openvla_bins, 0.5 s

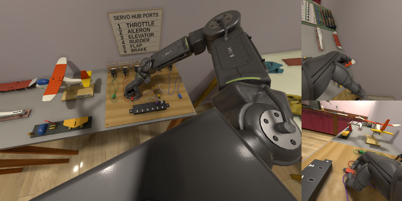R -104 -8 569, 0 86 50, -100 1 -1, 3, tips 15 27 90, 15 49 91, 5 36 61, -9 34 54, -18 33 49. L -366 -120 215, 33 -67 67, 88 -4 -48, 81, tips 13 10 103, 18 -89 104, 3 -89 105, -11 -90 102, -24 -88 86. Base. Head -26 60. Camera 489, 0 -49 -87

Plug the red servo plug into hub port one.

127 113 103 151 89 119 0 128 123 131 127 131 131 128 128 126 128 128 126 128 128 126 128 128 128 128 128 128 255 128 128 128 128 128 128 128 128 128 128 128 128 128 128 128 128 128 128 128 128
